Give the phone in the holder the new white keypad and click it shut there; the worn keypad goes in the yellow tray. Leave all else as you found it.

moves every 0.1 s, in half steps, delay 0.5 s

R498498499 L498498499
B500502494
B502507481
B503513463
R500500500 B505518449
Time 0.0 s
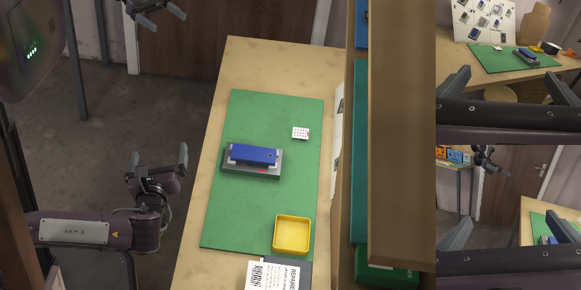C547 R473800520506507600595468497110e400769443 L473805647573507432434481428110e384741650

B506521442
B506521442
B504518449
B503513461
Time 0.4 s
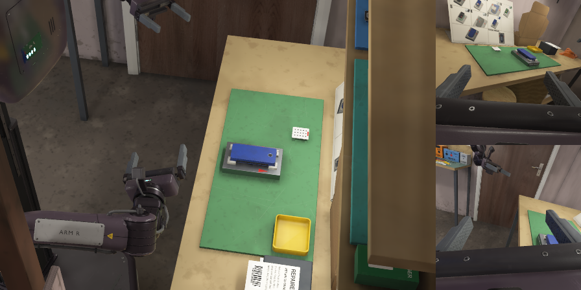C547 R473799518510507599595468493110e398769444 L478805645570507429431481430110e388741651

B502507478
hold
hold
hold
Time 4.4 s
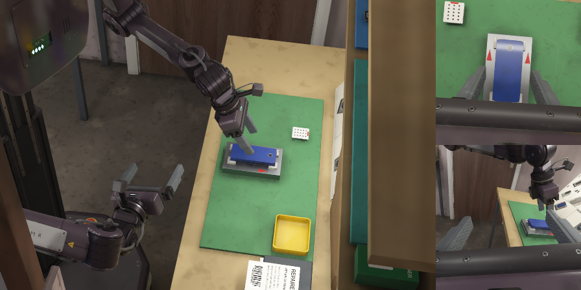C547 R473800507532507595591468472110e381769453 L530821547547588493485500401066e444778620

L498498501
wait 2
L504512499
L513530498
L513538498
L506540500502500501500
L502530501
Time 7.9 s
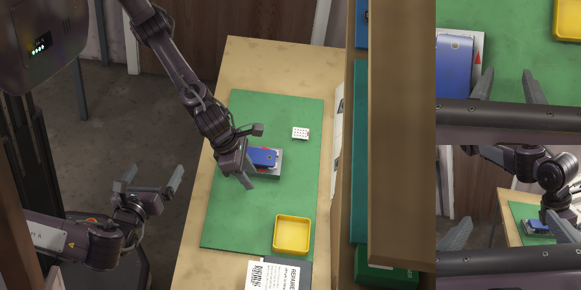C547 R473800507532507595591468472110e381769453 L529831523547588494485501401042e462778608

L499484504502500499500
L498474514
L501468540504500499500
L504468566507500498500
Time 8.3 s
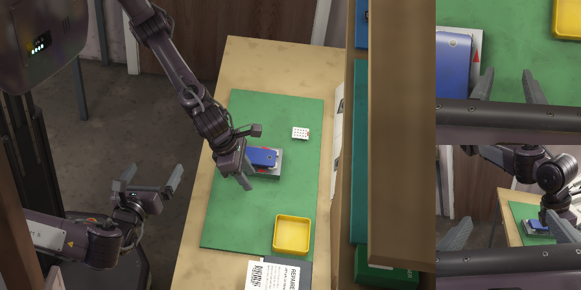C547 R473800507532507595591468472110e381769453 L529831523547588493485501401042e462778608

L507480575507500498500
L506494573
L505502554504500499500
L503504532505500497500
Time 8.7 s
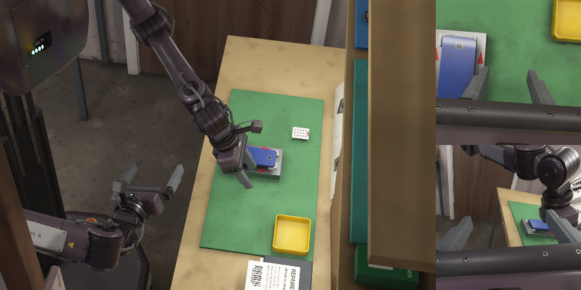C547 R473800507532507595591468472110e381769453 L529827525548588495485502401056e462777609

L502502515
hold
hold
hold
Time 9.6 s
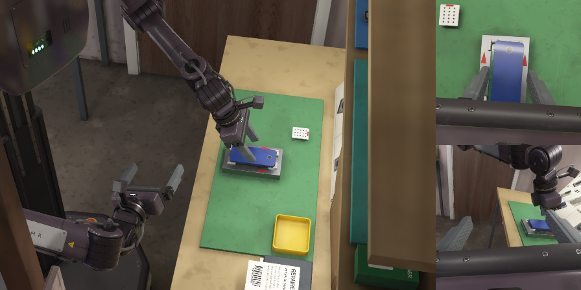C547 R473800507532507595591468472110e381769453 L531825544549587500485508402056e456775621

L497510503
L498506501
hold
hold
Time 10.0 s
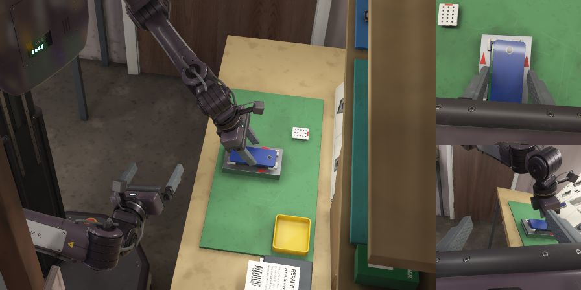C547 R473800507532507595591468472110e381769453 L532829544550587502485512402056e459774621

L498498501500500500486
hold
hold
hold
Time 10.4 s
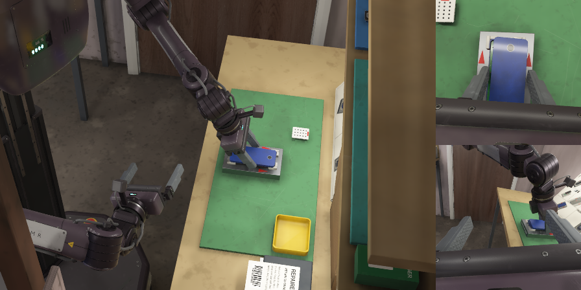C547 R473799507532507595591468472110e381769453 L532832544550587502485511402056e460774621

L498498499
hold
hold
hold
L498490501
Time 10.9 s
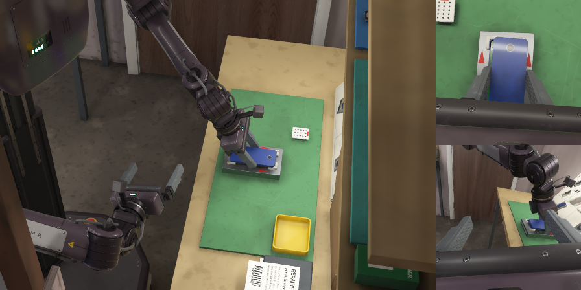C547 R473800507532507595591468472110e381769453 L532832544550587502485511402051e460774621

L498482499
L496476486498500501500
L493474467496500501500
L488484436494500500500
L485502410491500502500
L485526408491500504500e522514433
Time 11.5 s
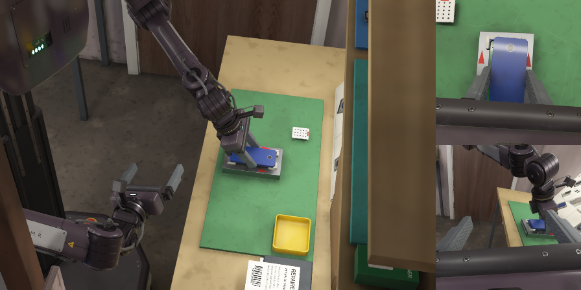C547 R473800507532507595591468472110e381769453 L532831544550587502485511402051e460774621

L487544425491500504500e511512441
L488546455491500502500e502508463
L494538484e497506482
L496528501e496504493
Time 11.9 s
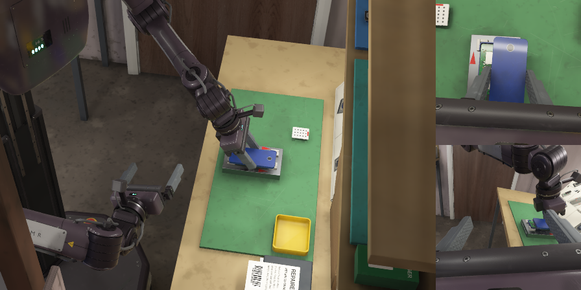C547 R473799507532507595591468472110e381769453 L531827536549587500485508401051e461775617

L497516503498500499511e499502496
L498508501e501500496
L499502502
hold
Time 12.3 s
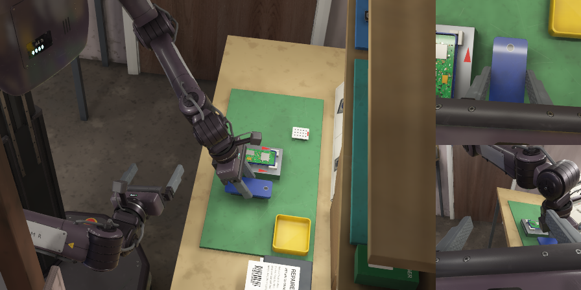C547 R473800507532507595591468472110e381769453 L529835520547588494485502401051e464777605

hold
hold
hold
hold
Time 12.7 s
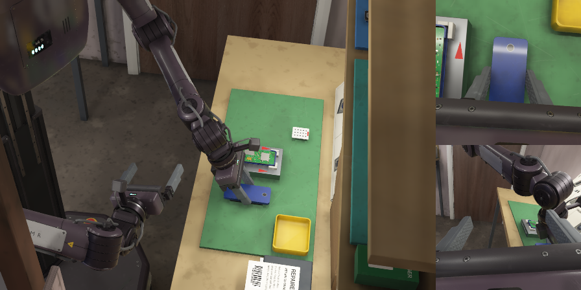C547 R473800507532507595591468472110e381769453 L528839520548588493485500401051e464778605

L498484501
L499468504500500500488
L501450519
L503440538
L507452569
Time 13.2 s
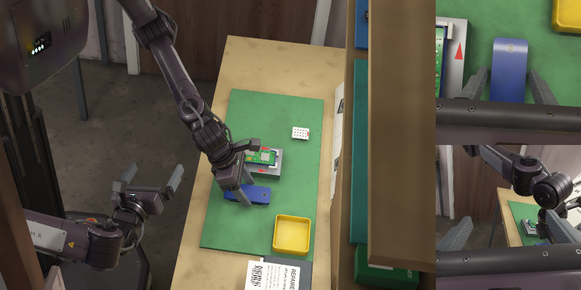C547 R473800507532507595591468472110e381769453 L529839520547588493485500401062e464778605

L510472593
L511490591
L509502576
L506508552e465502513
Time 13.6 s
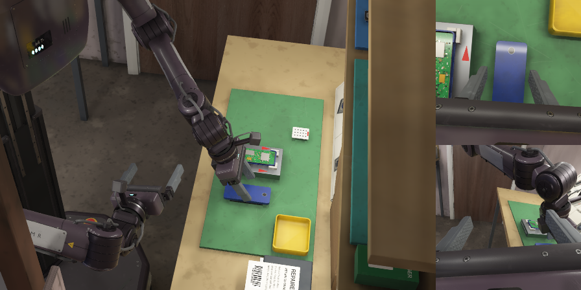C547 R473800507532507595591468472110e381769453 L529833521547588493485500401062e463778607

L502510530e478502504
L499504512e496500501
Le504500499
L499498502
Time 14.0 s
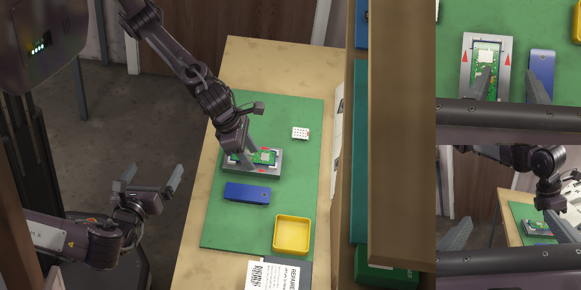C547 R473799507532507595591468472110e381769452 L531826539547588493485500401050e453777617

hold
L500500500
L502512499
L506522500
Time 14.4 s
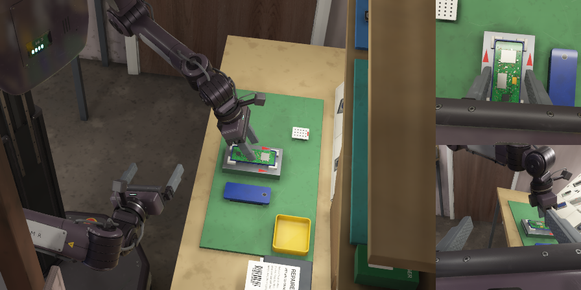C547 R473800507532507595591468472110e381769452 L532828546547588493485500401050e447777620

L504522501
L498516501
hold
L498500501
hold
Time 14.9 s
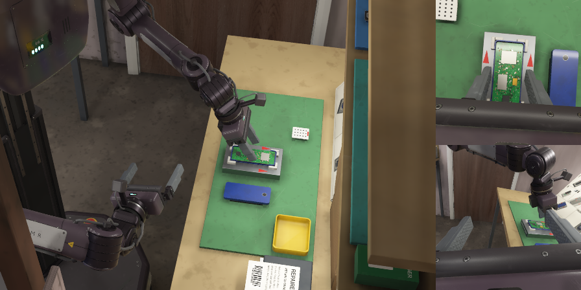C547 R473799507532507595591468472110e381769453 L532829546547588493485500401050e448777620

L498500499500500500491
hold
hold
hold
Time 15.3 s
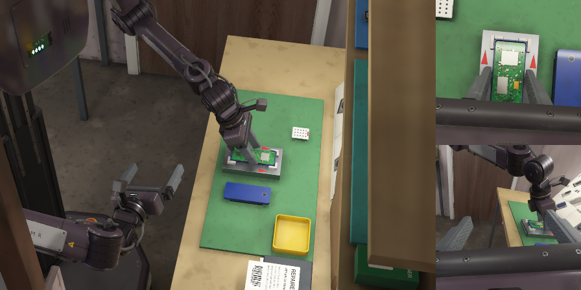C547 R473800507532507595591468472110e381769453 L533833546547588493485500401050e449777620

hold
hold
hold
hold
L498494501
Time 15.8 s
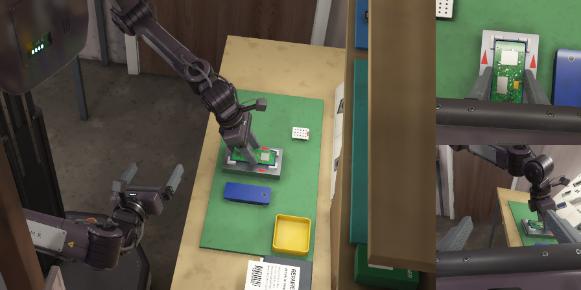C547 R473800507532507595591468472110e381769453 L533833546547588493485500401046e449777620

L498486501
L501474504
L500468513
L504474543
L510486574
L511504591e446502501
L512520593
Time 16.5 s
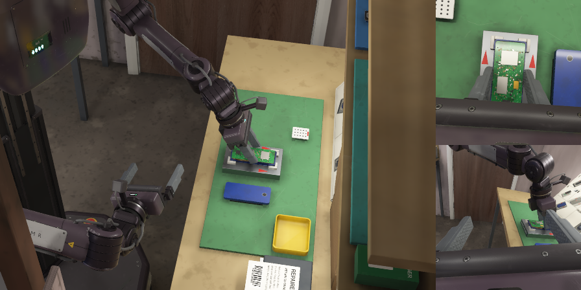C547 R473800507532507595591468472110e381769453 L533831547547588493485500401045e449777620

L509538576
L508546552
L504542528
L499532510
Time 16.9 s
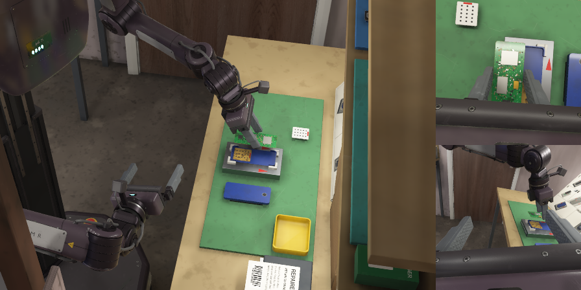C547 R473799507532507595591468472110e381769452 L535827558547588493485500401045e442778621

L498520501
L498510499500500500511
L496504499
Le500504494
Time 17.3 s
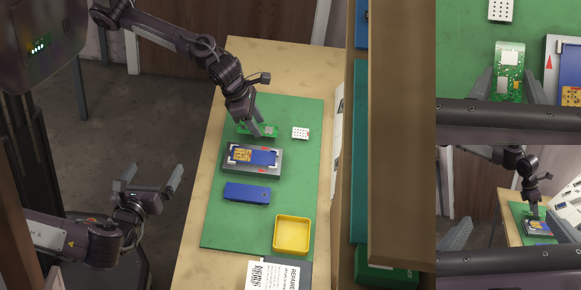C547 R473800507532507595591468472110e381769452 L537836573547588493485500401045e435776623

hold
hold
hold
hold
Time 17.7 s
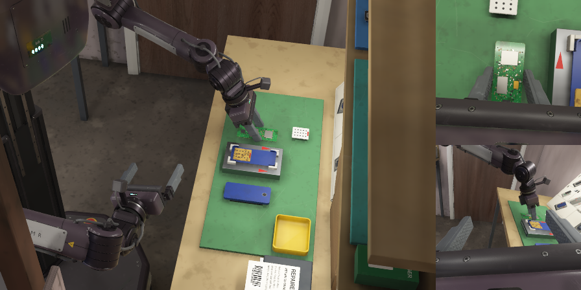C547 R473800507532507595591468472110e381769453 L537840573547588493485500401045e436776625

hold
hold
L498486499
L497468495500500500493
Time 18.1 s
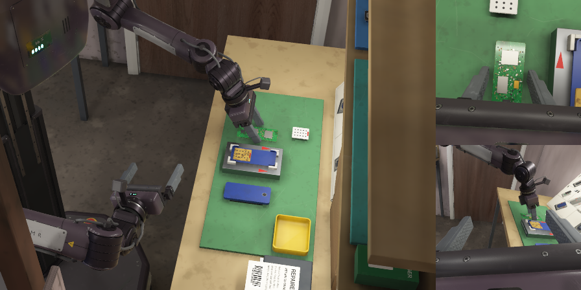C547 R473800507532507595591468472110e381769452 L537840573547588493485500401056e436776624

L491450481
L480438461
L467448434e507504490
L460466415e528500498
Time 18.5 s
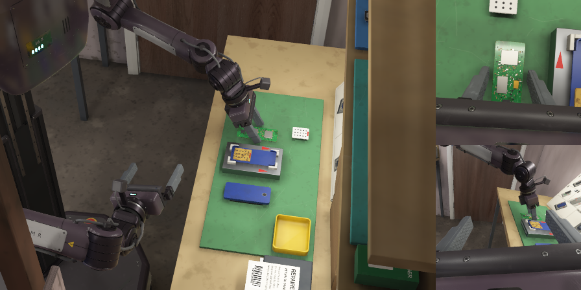C547 R473800507532507595591468472110e381769452 L537840573547588493485500401056e436776624

L462486418e544496507
L468502432
L476510453
L485508475
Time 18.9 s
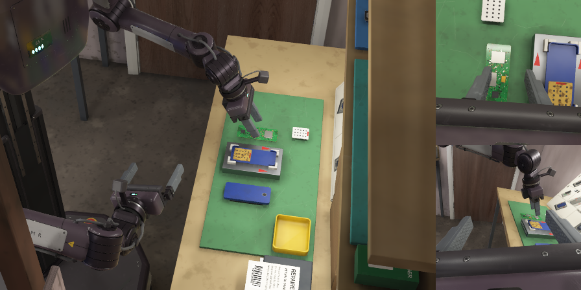C547 R473799507532507595591468472110e381769452 L534829567547588493485500401049e435777623

L491504489
hold
hold
hold
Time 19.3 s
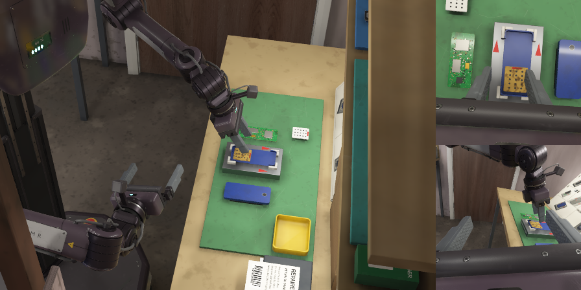C547 R473800507532507595591468472110e381769452 L527827550547588493485500401049e443776624

L502512499
L504522499499500502500
L504520499
L500514500
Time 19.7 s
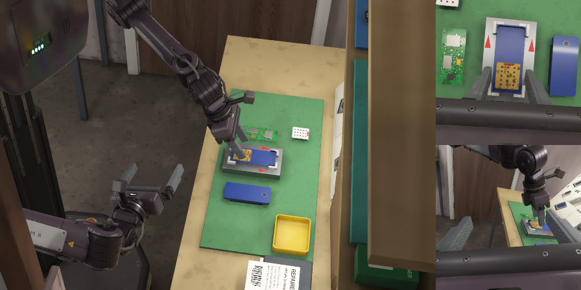C547 R473799507532507595591468472110e381769453 L525828548547588493485500401049e446775625

L498508501
hold
hold
L498498501500500500487
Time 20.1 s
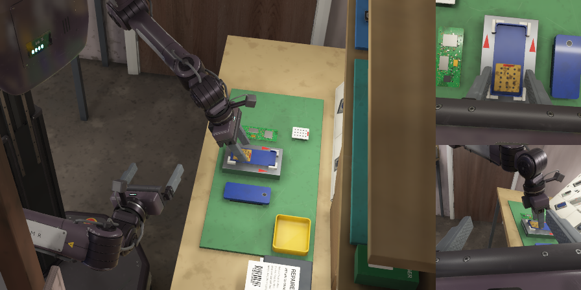C547 R473800507532507595591468472110e381769452 L526831547546588493485500401049e446776624

hold
hold
hold
hold
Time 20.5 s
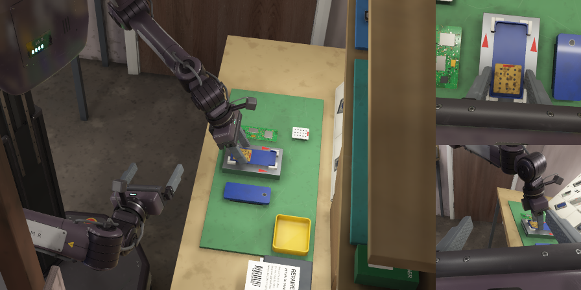C547 R473799507532507595591468472110e381769453 L526833547546588493485500401049e447776624

hold
hold
hold
L498492499
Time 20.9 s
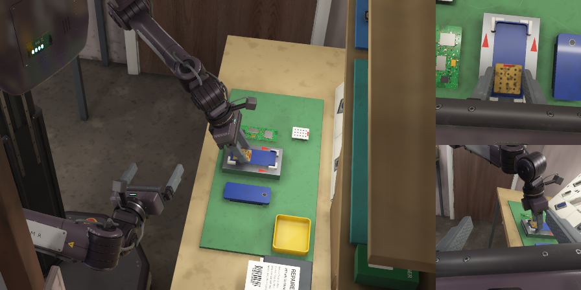C547 R473800507532507595591468472110e381769452 L526833547546588493485500401041e447776624

L498482499
L502472492
L506466481501502498500
L520468454501504498500
L532478428500506500500
L538486413500508500500
L540490407498508499500
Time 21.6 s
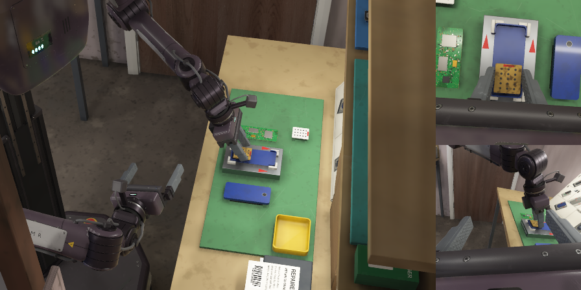C547 R473800507532507595591468472110e381769452 L526830547546588493485500401040e446776623

L540494407498508499500e551504419
L537500409499508498500e549496418
L537504411499508498500
L539506411499508498500
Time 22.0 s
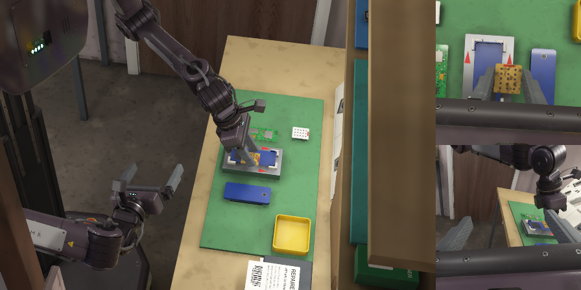C547 R473800507532507594591468472110e381769453 L532825535546588491482500402040e452778615

L539512411498508499500
L535516415498508499500
L528518431499508498500
L521518450499508498500
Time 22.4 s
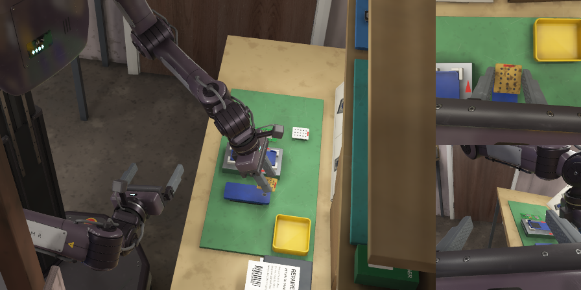C547 R473799507532507595591468472110e381769453 L541825514546588489476500403040e464779598

L511516470498506499500
L505512483498504499500
L502508494498504499500
hold
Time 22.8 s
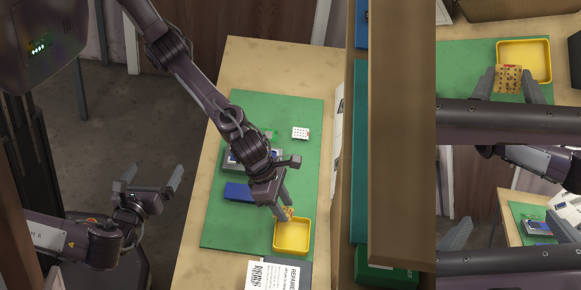C547 R473800507532507595591468472110e381769453 L550828494546588486470500405040e474774580

hold
hold
L502508501
L504520499
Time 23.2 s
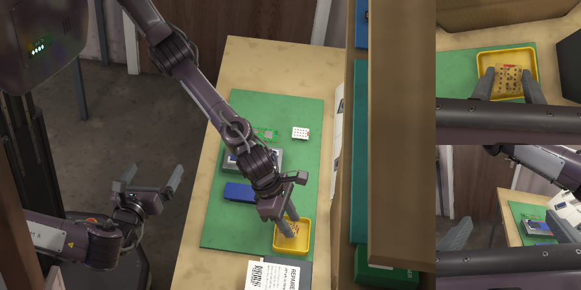C547 R473800507532507595591468472110e380769453 L553831488546587483466500406040e477770572

L502524499
L499524502
L499518504
L498510501500500500511
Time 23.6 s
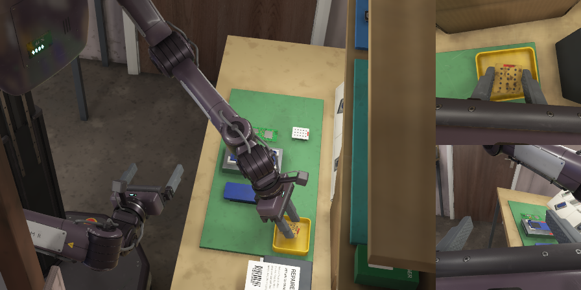C547 R473800507532507595591468472110e381769453 L553832488546587483466499406040e477770572

hold
hold
hold
hold
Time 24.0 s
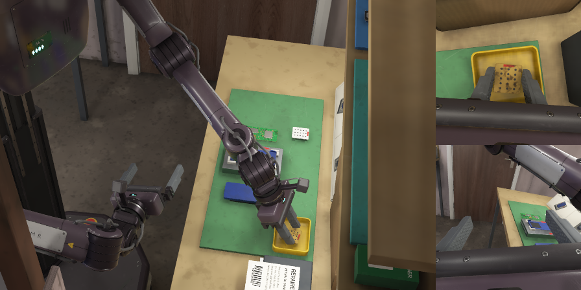C547 R473800507532507595591468472110e381769453 L554838487546587483466499406040e478769570

hold
L499498504
hold
L498498506
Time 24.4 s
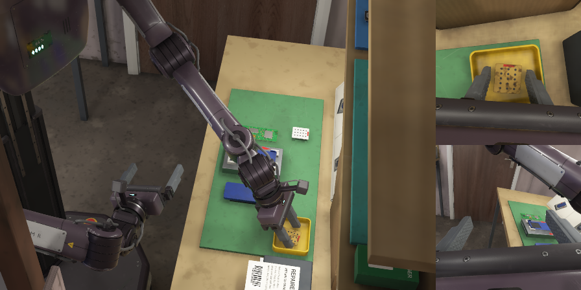C547 R473800507532507595591468472110e381769453 L554839487546587483466500406051e478769569

hold
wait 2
L499484502
L499466504e498504501
L500450521500498500500
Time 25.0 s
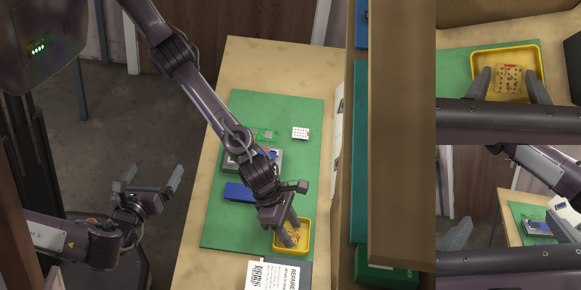C547 R473800507532507595591468472110e381769453 L554839488546587483466500406051e478769570

L504444543500496500504
L510452572500496500500
L512468595500496500500
L514480608500494500500
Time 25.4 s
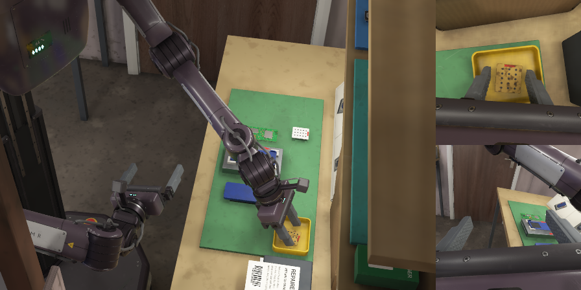C547 R473800507532507595591468472110e381769453 L554836488546587483466500406051e478769570

L515488611500494500500e472516559
L514496608500494500500e470514552
L512500608502492501500e471512548
L514502608502492501500e473508544
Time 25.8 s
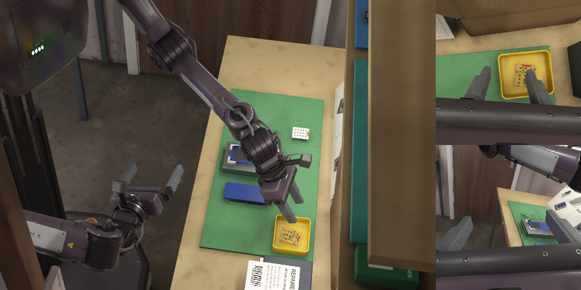C547 R473800507532507595591468472110e380769453 L555826499546587484468499405055e476773579

L514506608500492500500e473506542
L515510606501492498500e474504538
L513512606501494498500e477502535
L513516606500494500500e482498534
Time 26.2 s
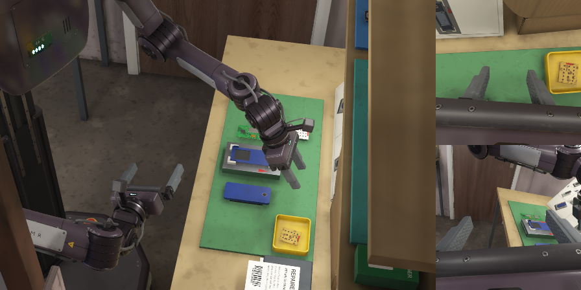C547 R473800507532507595591468472110e381769453 L559824524547587486472499404055e470777594

L513522604500494500500e485496531
L510524586500494500500e491496524
L506520564500494500500e495496517
L504514543502494501500e499496512
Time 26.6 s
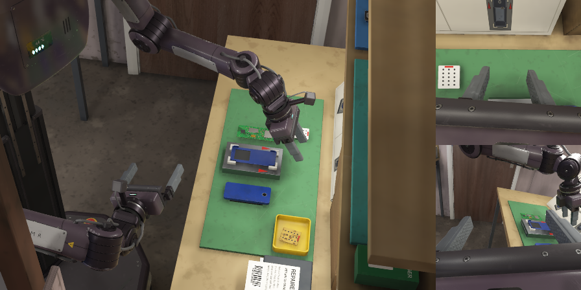C547 R473800507532507595591468472110e381769453 L562826547548587489478500402055e463779604

L501510525502494499500e502498507
L499504512e501500502
L497500503e502500499
Le504498499
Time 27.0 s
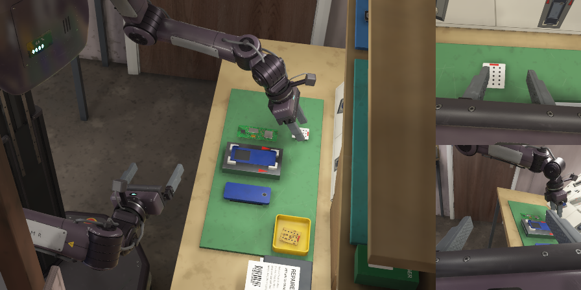C547 R473800507532507595591468472110e381769453 L565831568549587491482499402055e458778611

hold
L498500499
L501510498
L503520497
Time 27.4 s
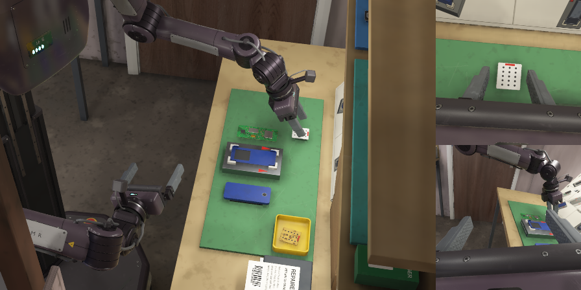C547 R473800507532507595591468472110e381769453 L566833573549587493485500401055e457778613

L502520499
L500514500
L498506501
hold
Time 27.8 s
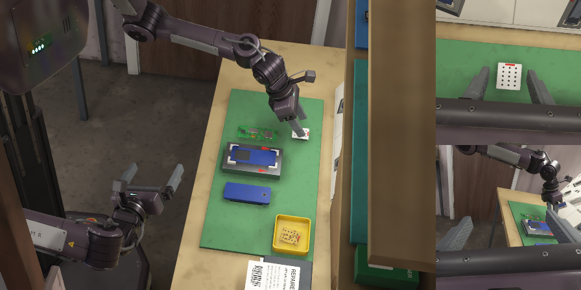C547 R473800507532507595591468472110e381769453 L566833573549587493485500401055e457778613

hold
L498496499498500499481
hold
L498498499500500500500
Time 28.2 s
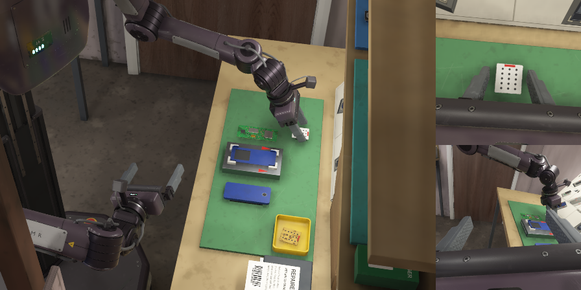C547 R473800507532507595591468472110e381769453 L567838573549587493486500401055e459777613

hold
hold
hold
hold
hold
